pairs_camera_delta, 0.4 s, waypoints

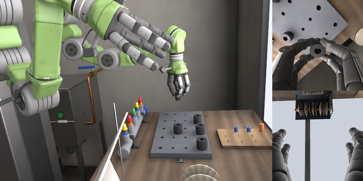R 47 -78 427, 86 52 -3, 20 -27 94, 126, tips 18 -74 147, 18 74 147, -18 74 147, -18 -74 147. L 194 12 1017, 12 96 26, -47 -18 87, 8, tips 19 12 146, 18 -12 146, -18 -12 146, -18 13 146. Base. Camera 409, -10 -96 -26

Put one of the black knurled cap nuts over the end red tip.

R: position x=+0 y=+0 z=+0 index index_x=+0 index_y=+0 index_z=+0 middle middle_x=+0 middle_y=+0 middle_z=+0 | L: position x=-103 y=-18 z=+29 rotation rx=-4.3 ry=-39.4 rz=-9.8 grip=-8 thumb thumb_x=+0 thumb_y=-6 thumb_z=-3 index index_x=+0 index_y=+9 index_z=-4 middle middle_x=+0 middle_y=+9 middle_z=-4 ring ring_x=+0 ring_y=-10 ring_z=-4
